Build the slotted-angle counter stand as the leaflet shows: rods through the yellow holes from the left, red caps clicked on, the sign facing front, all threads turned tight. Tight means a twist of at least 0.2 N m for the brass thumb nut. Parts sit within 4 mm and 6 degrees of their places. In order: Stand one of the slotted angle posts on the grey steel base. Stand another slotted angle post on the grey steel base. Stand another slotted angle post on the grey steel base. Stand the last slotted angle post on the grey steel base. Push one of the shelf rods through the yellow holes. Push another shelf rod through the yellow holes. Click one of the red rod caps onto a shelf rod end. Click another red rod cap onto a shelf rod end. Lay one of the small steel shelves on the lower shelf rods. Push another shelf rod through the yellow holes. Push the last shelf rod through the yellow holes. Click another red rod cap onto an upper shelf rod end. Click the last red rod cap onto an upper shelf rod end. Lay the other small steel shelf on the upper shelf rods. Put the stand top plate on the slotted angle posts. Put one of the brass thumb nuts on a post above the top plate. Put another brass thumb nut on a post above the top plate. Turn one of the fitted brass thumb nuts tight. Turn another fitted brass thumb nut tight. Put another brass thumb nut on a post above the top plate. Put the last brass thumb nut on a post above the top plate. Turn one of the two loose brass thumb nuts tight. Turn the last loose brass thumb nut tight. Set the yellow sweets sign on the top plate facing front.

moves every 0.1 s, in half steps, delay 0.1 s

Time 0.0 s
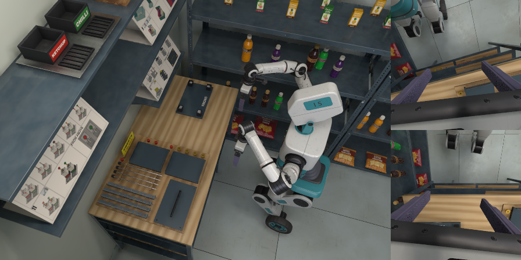C557 R576874542500600500457500410128e646826563 L563883457500600500457500410128e598836393

hold
R500496500 L500496500
R500488500e500488500 L500488500e500488500
R500476500e500474500 L500476500e500474500
R500466500e500464500 L500466500e500464500
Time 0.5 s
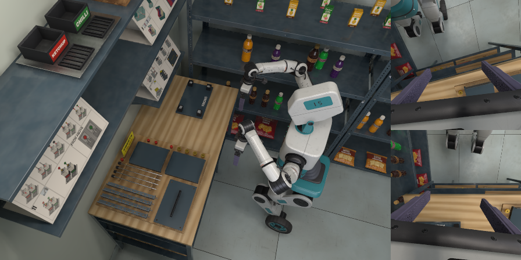C557 R576871542500600500457500410128e646823563 L563880457500600500457500410128e598833393

R500456500e500460498 L500456500e500460500
R500448500e498460496 L500448500e502456504
R500452500e498462498 L500452500e502458502
R500460500e500462500 L500460500e500460500
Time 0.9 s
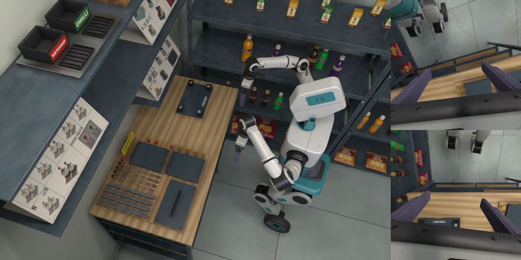C557 R576860542500600500457500410128e646814562 L563869457500600500457500410128e599823394

R500464500e500460502 L500466500e500462498
R500464500e500460502 L500464500e500462498
R500460500e500460500 L500460500e500460500
R500458500e500460500 L500458500e500460500
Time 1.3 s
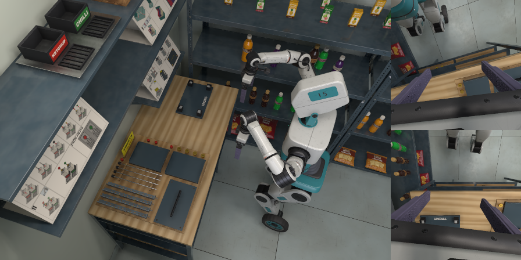C557 R576852542500600500457500410128e645805562 L563861457500600500457500410128e599814394

R500460500e500460500 L500458500e500460500
R500462500e500460500 L500460500e500460500
R500462500e500460500 L500462500e500460500
R500460500e500460500 L500462500e500460500
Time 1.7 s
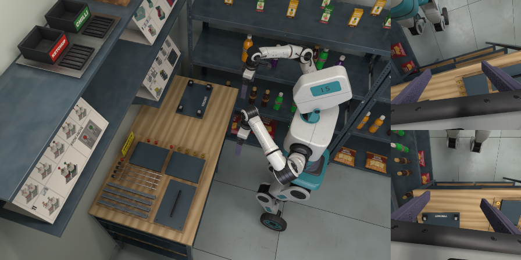C557 R576843542500600500457500410128e646796562 L563852457500600500457500410128e599805394

R500460500e500460500 L500462500e500460500
R500462500e500460500 L500462500e500460500
R500462500e500460500 L500462500e500462500
R500466500e502460502 L500466500e498462498
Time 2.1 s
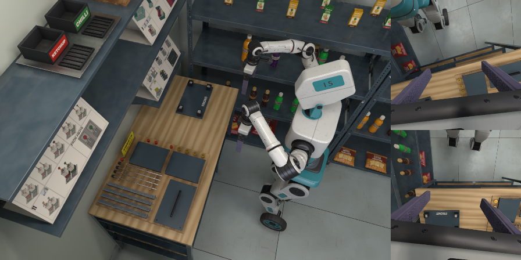C557 R576834542500600500457500410128e646787562 L563843457500600500457500410128e599796394

R500474500e502462504 L500474500e498466496
R500488500e502478504 L500488500e498480496
hold
hold
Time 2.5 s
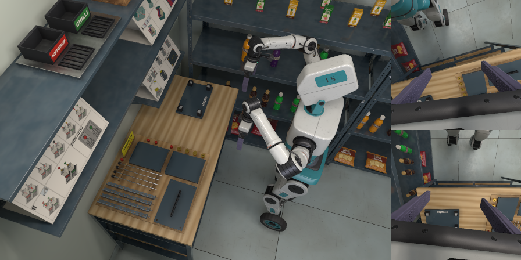C557 R576831542500600500457500410128e646782563 L563840457500600500457500410128e598792393

hold
hold
L500498500
B500500506
B500500521
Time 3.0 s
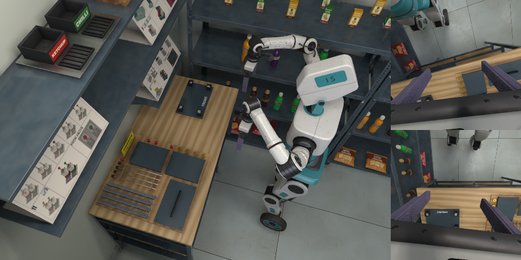C557 R576831542500600500458500409128e645782563 L564840456500600500458500409128e599792393

R500498498 B500500537
R500498496 L500500496 B500500544
B500500539
B500500524
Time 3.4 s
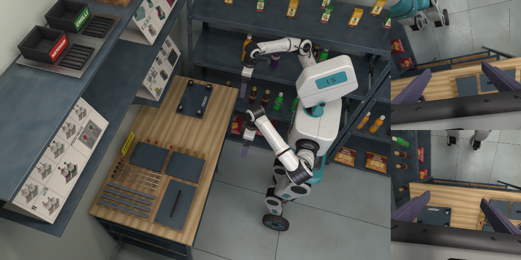C557 R570831530500600500469500405128e636782559 L568840443500600500469500405128e610792385

B503500507
R500500504 L500498504 B512500499
B525500499
B537500500
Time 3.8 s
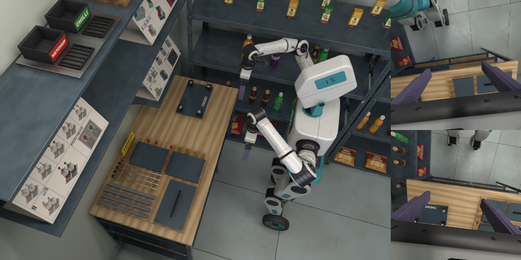C557 R565830530499600500470500405128e630782561 L564839444499600500470500405128e607792386

B547500500
B555500500
B560500500
B561500500
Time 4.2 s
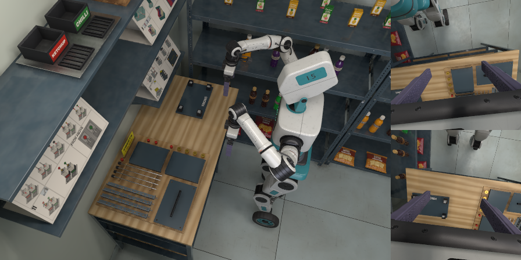C557 R542830538500600500470500405128e608782568 L541839451500600500470500405128e584792393

B559500500
B555500500
B548500500
L502500500 B539500500
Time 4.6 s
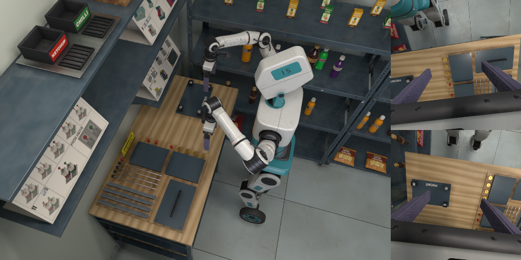C557 R517831545500600500470500405128e584782575 L517839459500600500470500405128e560792401

B527500500
B515500500
hold
hold
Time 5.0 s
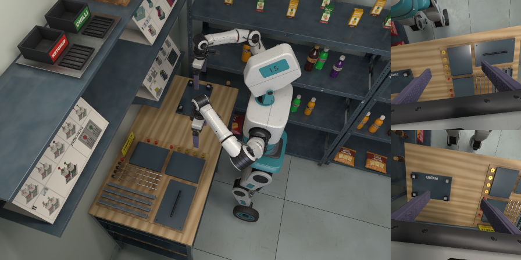C557 R510831548500600500470500405128e576782578 L509840461500600500470500405128e552792403

hold
hold
hold
hold
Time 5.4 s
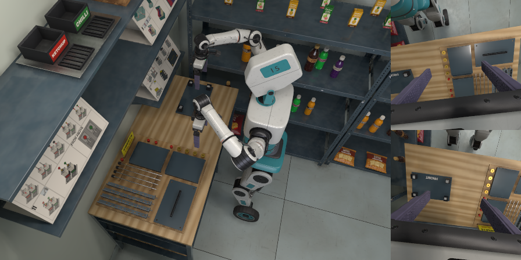C557 R510831547500600500470500405128e577782577 L509840461500600500470500405128e553792403

hold
hold
L496500498500496500500
L487498491504488504500
L476494478509478507500
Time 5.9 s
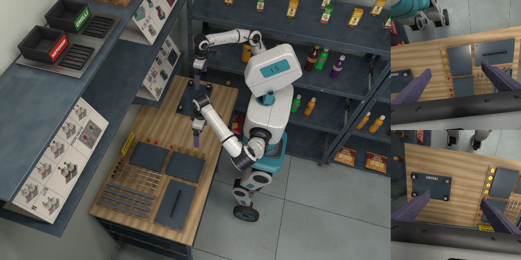C557 R510831548500600500470500405128e577782578 L509839461500600500472500404128e553792402

L462490466513464511500
L449488451517450512500
L439490438521440512500e524530459
L432494423526430513500e527538455
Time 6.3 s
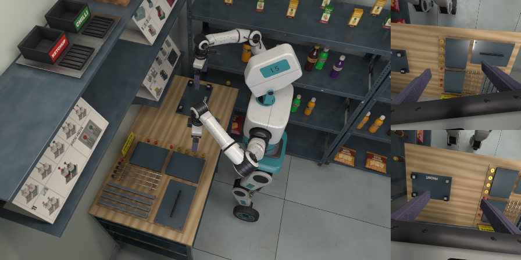C557 R510831548500600500470500405128e577782578 L499837452490599511503511401128e557798394

L426498407530422513500e525552451
L422508394535416508500e523564449
L420524386541410506500e517572452
L419540382542406502500
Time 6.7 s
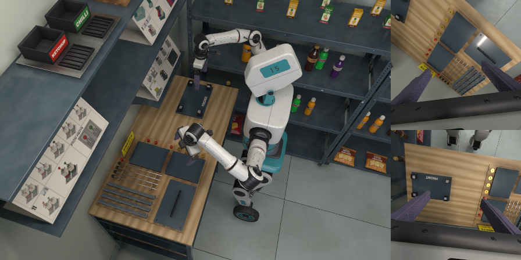C557 R510831547500600500470500405128e577782578 L482838430472593524558536427128e562812383

L420560386544406495500
L418580394545410491500
L418598410545412489500
L418610432545416485500e473594489
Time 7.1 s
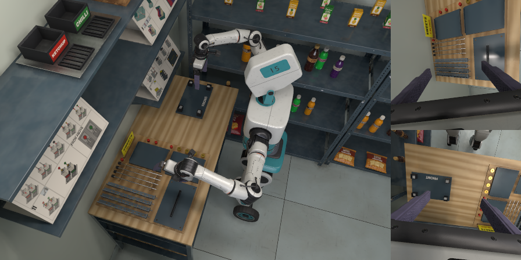C557 R510831547500600500470500405128e577782577 L464853406457585531589546497128e560832377

L419616456541424484500e460586500
L418618483536430482500e453580513
L418614507532436481500e444572522
L418602525526444483500e441556530
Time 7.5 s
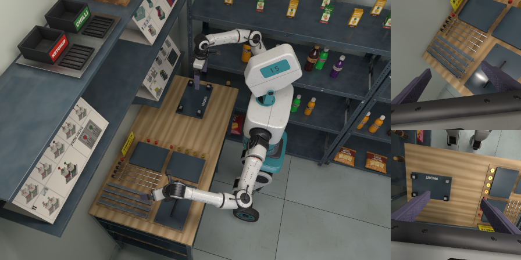C557 R510831547500600500470500405128e577782578 L447879399451582530577525558128e548851379

L420586541521450488500e441542534
L427570550517456490500e442536538
L433554555513462493500e446526540
L440540557510468495500e452510537
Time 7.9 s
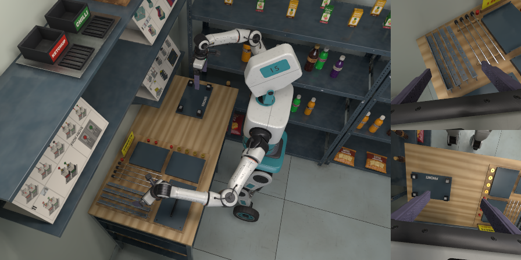C557 R510831547500600500470500405128e577782578 L430897408450583526553506585128e535859388

L445526552506474499500e457506535
L454516545504480502500e465502530
L466510538504484502500
L473502527502488502500
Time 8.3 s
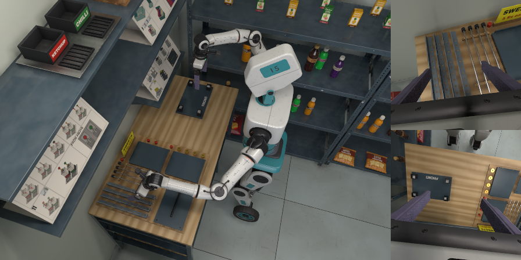C557 R510831548500600500470500405128e577782577 L418903419447582520536500593128e527860395

L484502518
L493502507500498500500
L498500500
hold
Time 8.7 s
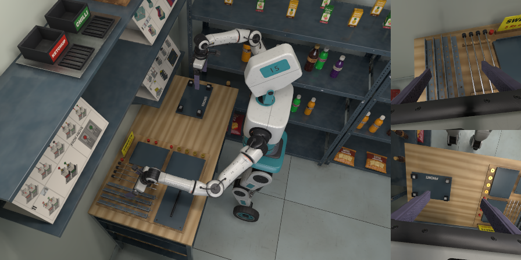C557 R510831547500600500470500405128e577782577 L415903423446582518532500595128e525860398

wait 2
R500502500
R500508500500502498500
R500520500502508498500e489508511
R500534498502512498500e482514520
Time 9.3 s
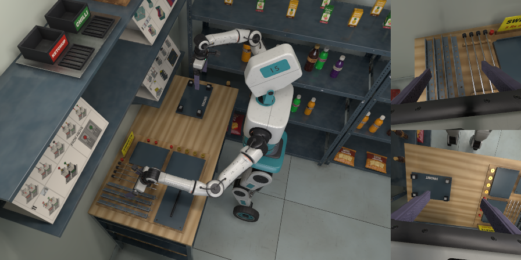C557 R510832547501600500468500405128e576783579 L415903423446582519532500595128e525860398

R498546498502514496500e479522526
R500554496504518496500e473528531
R499560494504522500500e472534537
R499562490500524502500e470540543
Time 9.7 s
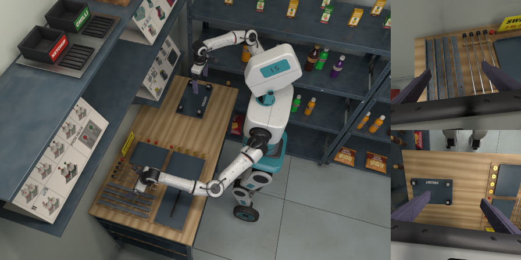C557 R510843547503600502457503410128e570789585 L415903423446582519532500595128e525860398

R499562486499526506500e469548548
R494558483497530510500e469554550
R492550479492532515500e473560551
R489538475486536520500e477566553
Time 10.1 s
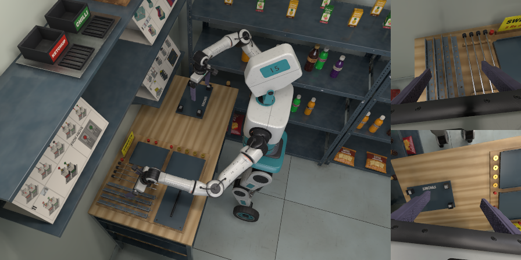C557 R509856543497600501438499421128e564801596 L415903422446582519532500595128e525860398

R487528473480538522500e481568552
R483514474476540523500e485570550
R479502476470542525500e491570547
R478490480467542526500e497568545
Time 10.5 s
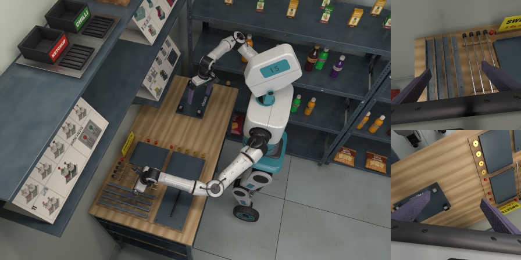C557 R506861537478597489420476445128e560816607 L415903423446582519532500595128e525860398

R478480486464542524500e500566540
R479472492464540522500e504562536
R480468498464536520500e507556531
R482468502468532517500e509548527
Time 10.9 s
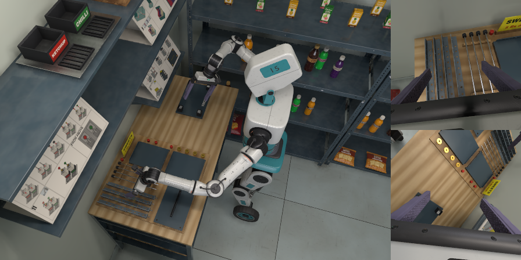C557 R501856535455585474415450482128e561830616 L415903423446582519532500595128e525860398

R486470503471526513500e508536519
R490476505477520510500e510526517
R494482505485514508500e507520513
R498490504490508505500e502512504
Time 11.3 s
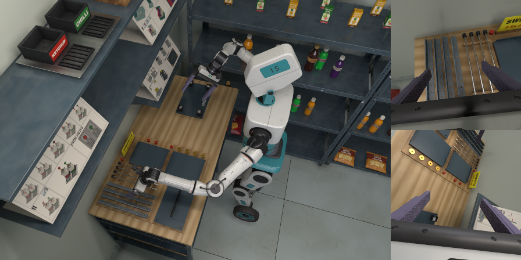C557 R498850536441574468420440509128e563836619 L415903423446582519532500595128e525860398

hold
hold
L504528496500498500460
R500500500 L505558491500498500460
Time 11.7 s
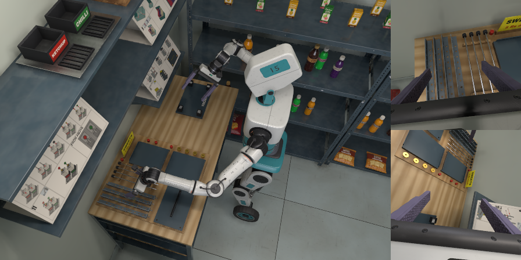C557 R498849536439572467421439513128e563837620 L415904422446582518532500595128e526861397

L505568489500500500460
L505562491
L504538496500498500460
L502512498500498500460
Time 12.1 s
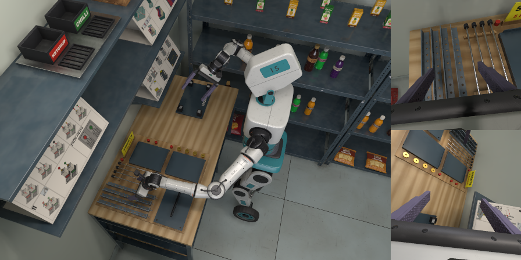C557 R498849536439572467421440513128e563837620 L417918421446582518531500595088e527865396

L500500500500500502460
L500500500500500500460
L500500500500500500474
hold
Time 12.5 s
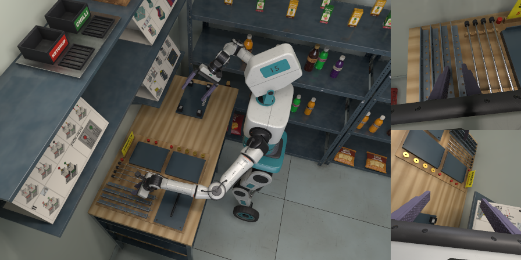C557 R498849536439572467421439513128e563837620 L417918420445582518531500595014e528865396

hold
L486522503
L473542509
R498500500 L471544511
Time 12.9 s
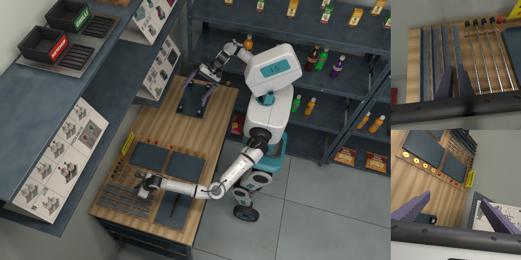C557 R498849536439572467421439513128e563837620 L415921421445582518531500595014e525867400

L475536509
L479530506498500500500
L482524504
L490514503
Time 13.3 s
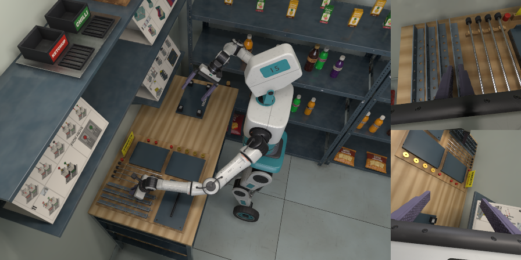C557 R498849536439572467421439513128e563837619 L409929423446582518531500595014e520869407

hold
hold
L500500500500500500486
hold
hold
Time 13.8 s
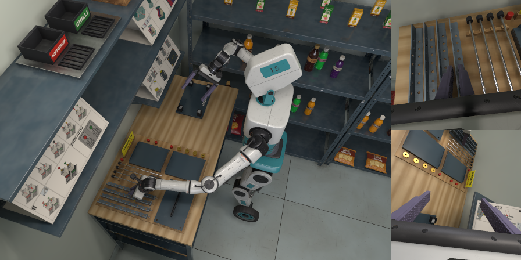C557 R498849536439572467421439513128e563837619 L408930423446582518531500595014e520870407

hold
hold
hold
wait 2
R498500496490510497460 L500466500
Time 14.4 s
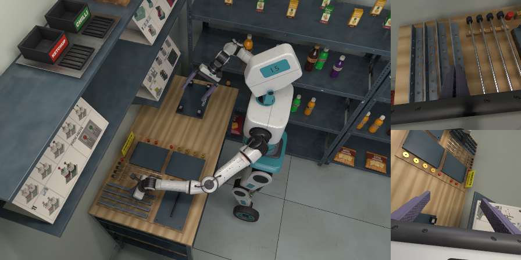C557 R498849536439572467421440513128e563837619 L408930423446582518531500595003e520870407

R495500490479522494460 L500434502502500500500
R495498488475526493460 L507420513508496497500
R495498488473526493460 L515428527514492495500
R495500490473526495460 L523448542521488494500
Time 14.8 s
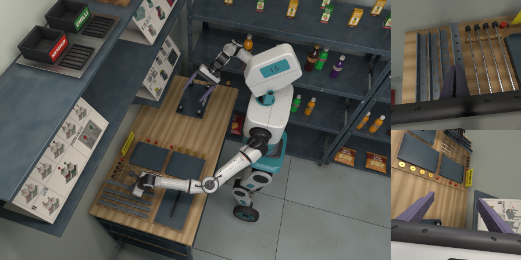C557 R497849534437570466422447534088e562839619 L410917425447582519529496596003e520865404

R495500490475524495462 L528466553529484491500
R495498490475524493500 L532476559531484489500
R495498490475526493500 L532478559531484489500
R495500490475526495500 L530478559531484489500
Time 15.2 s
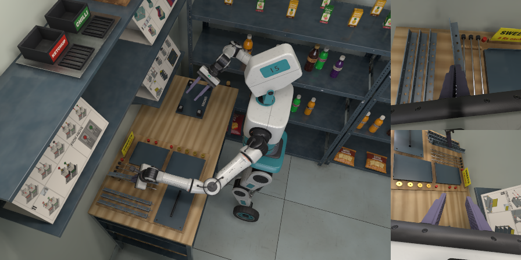C557 R495848532434566465429460558050e561840618 L416910437450581530516474595003e523865401

R495500490475526495500 L530476559531484489500
R495500490475524493500 L530474559531482489500
R495498492475524493500 L530474559531482489500
R495498492475526495500 L532476559529484489500
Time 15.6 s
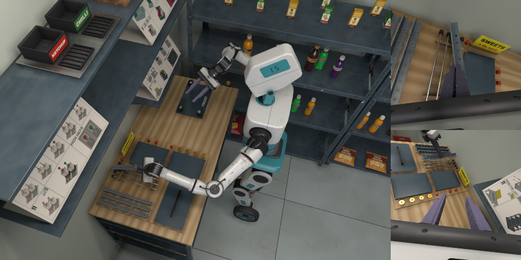C557 R494848530430563466441476577050e559842616 L423905450452577542500452588003e526865398

R495500490475526495500 L530474559529484489500e513498487
R495500490475526493500 L530476559531484489500e513498487
R495500492475526493500 L530474557531484489500
R495500492475526495500 L530474557531484489500
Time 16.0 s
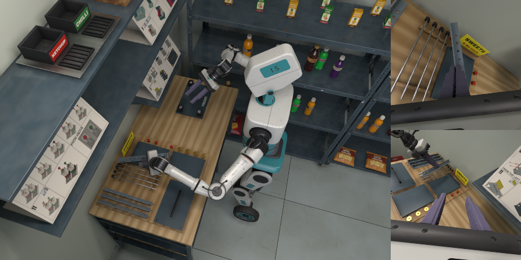C557 R493848528427560468458496590050e557844613 L430900463452570552484434573003e529865395

R495500492477524494500 L530474559531484489500
R495500490475524493500 L530474557531484489500
R495500490475526493500 L528474555531484489500
R495500492475526495500 L528474557531484489500
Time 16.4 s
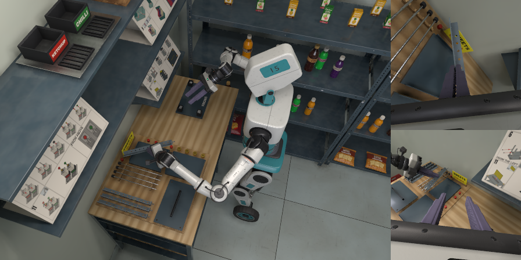C557 R492848526424558472476516596050e554845610 L436895476450561562469421553003e532866393

R495500492475526495500 L530472557531484489500
R495498492475526493500 L530474557531484489500
R495500492475526493500 L528472555531484489500
R495500490475524495500 L530474555531484489500
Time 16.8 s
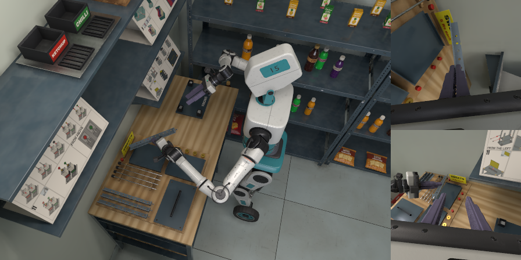C557 R490848524422557476497535594050e551847605 L443889489447551568456415529003e533868392

R495500492475524495500 L530474555531484489500
R495500492477526494500 L528474557531484489500
R495500492477526492500 L528472557531484489500
R495500492475526493500 L528474555531484489500
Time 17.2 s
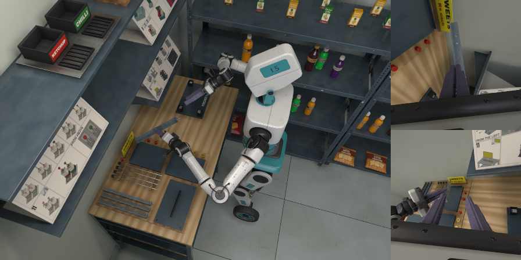C557 R489848523420557481517551584050e548848599 L449883501442539571446416502003e532873395

R497500492475526495500 L528476551529484489500e493544531
R497502492475526495500e495482488 L522480540523488492500
R495502492475524495500e497474490 L513486525516492496500
R495500492475524495500e497474490 L505492512508496499500
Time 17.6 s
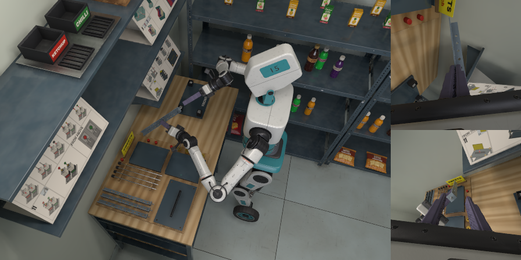C557 R488849521419558486535565567050e546846596 L454879511436530571441422481003e532882401

R497500490475526493500e495478486 Le501510508
R497500490475526493500e494482485
R497502492475524493500e497482486
R497500492475524493500e497482488
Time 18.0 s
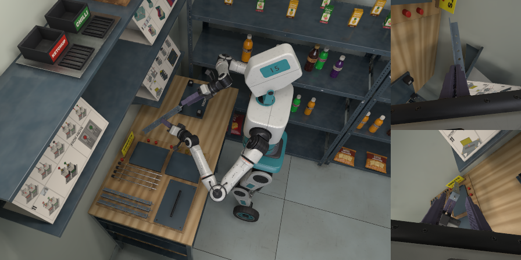C557 R487849519420560490550574545050e545841593 L455879512436529571441422478003e532883402

R497500492477524494500e494494483 L502498500500500500500
R497502494481520496500e492508479
R498502496488512497500
hold
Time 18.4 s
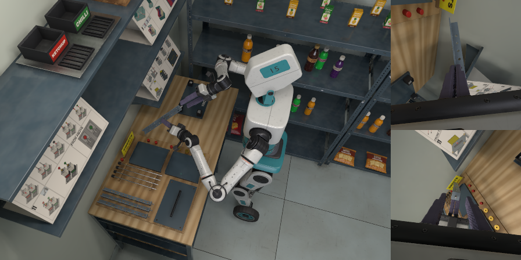C557 R486849517421562493559577524050e544841589 L455878512436529571441422478003e532883401

R502500500 L500500500
R502500500500500500500
hold
R500500500
hold
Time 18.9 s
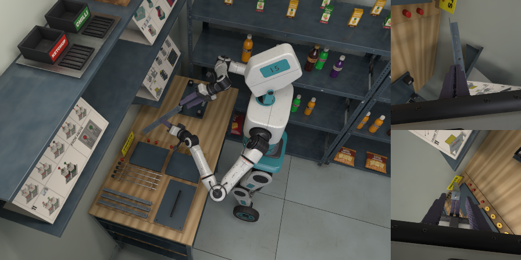C557 R486849517422562494559578522050e544841589 L455878512436529571441422479003e532883402

hold
L502496500
hold
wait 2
R482514498
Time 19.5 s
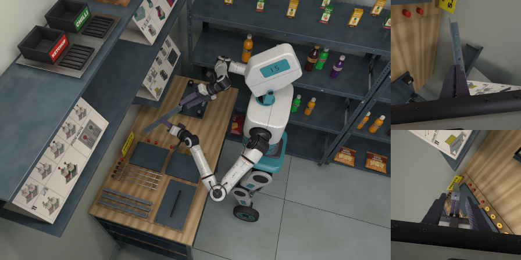C557 R486849517422562494559578522050e544841589 L455878512436529571441422479003e532883401

R461528496500502500500
R457532494 L500500500
R463530496
R468526497498500500500
